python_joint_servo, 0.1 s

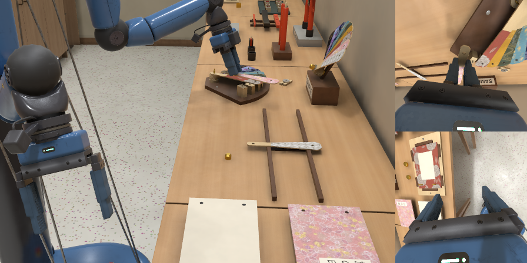R joints 43 -7 129 0 -98 -149, 355 -473 992, 31 -29 -91, -93 -30 -22, 94. L joints 40 2 107 19 -94 -51, 442 421 916, 38 -11 -92, 27 96 0, 17. Torso joints 756. Base. Camera 679 -992 1435, -22 86 -46, 97 25 0
right.servo_j([0.753, -0.116, 2.255, 0.001, -1.705, -2.597])
right.gripper.move(0.094)
left.servo_j([0.691, 0.027, 1.860, 0.331, -1.648, -0.896])
left.gripper.move(0.017)
torso.move(0.756)
base.move(0.000, 0.000, 0.000)

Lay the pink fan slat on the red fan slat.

right.servo_j([0.751, -0.116, 2.255, 0.000, -1.705, -2.596])
left.servo_j([0.840, 0.080, 1.795, 0.378, -1.734, -1.143])
left.gripper.move(0.000)
